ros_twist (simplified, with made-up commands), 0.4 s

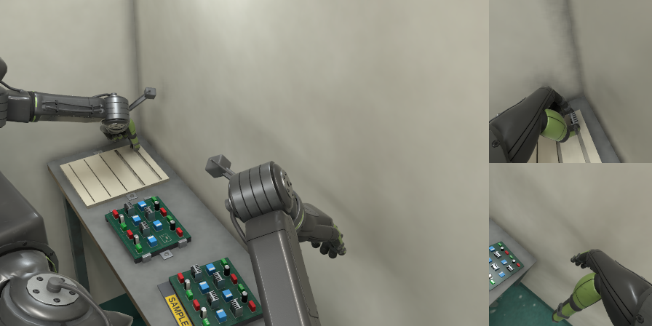R 411 -269 309, 0 0 -100, 100 0 0, 96, tips 15 -12 123, 21 106 124, 4 106 125, -13 107 122, -28 104 102. L 612 489 37, 37 -5 -93, -14 -99 0, 10, tips 15 -29 125, 15 -65 126, 7 -43 74, -10 -40 66, -21 -39 60. Base. Camera -88 -646 940, 57 57 -59, 73 -68 6

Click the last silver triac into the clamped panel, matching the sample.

right_twist: {linear: {x: 0.000, y: 0.000, z: 0.000}, angular: {x: 0.00, y: 0.00, z: 0.00}}
right_gripper: {position: 0.096}
right_thumb: {thumb_x: 0.000, thumb_y: 0.000, thumb_z: 0.000}
right_index: {index_x: 0.000, index_y: 0.000, index_z: 0.000}
right_middle: {middle_x: 0.000, middle_y: 0.000, middle_z: 0.000}
right_ring: {ring_x: 0.000, ring_y: 0.000, ring_z: 0.000}
right_little: {little_x: 0.000, little_y: 0.000, little_z: 0.000}
left_twist: {linear: {x: 0.000, y: -0.001, z: -0.003}, angular: {x: 0.00, y: 0.00, z: 0.00}}
left_gripper: {position: 0.000}
left_thumb: {thumb_x: 0.004, thumb_y: -0.044, thumb_z: -0.013}
left_index: {index_x: 0.006, index_y: 0.039, index_z: -0.017}
left_middle: {middle_x: 0.000, middle_y: 0.000, middle_z: -0.011}
left_ring: {ring_x: 0.000, ring_y: 0.000, ring_z: -0.008}
left_little: {little_x: 0.002, little_y: 0.000, little_z: -0.008}
cmd_vel: {linear: {x: 0.000, y: 0.000}, angular: {z: 0.000}}
